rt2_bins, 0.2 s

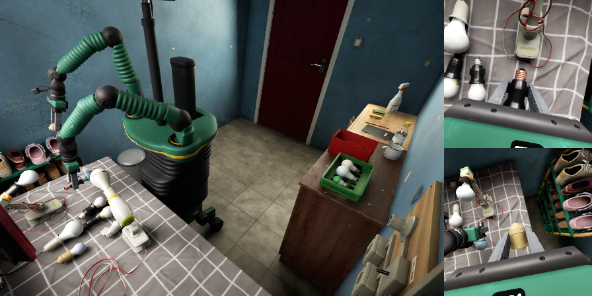R 445 -321 333, 35 0 -94, -1 -100 0, 36. L 507 -121 111, 18 -2 -98, -8 -100 0, 45. Base. Camera 658 951 928, -63 -52 -57, -65 75 4

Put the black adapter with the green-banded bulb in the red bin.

0 128 128 128 128 128 128 195 121 129 165 128 128 128 174 128 128 128
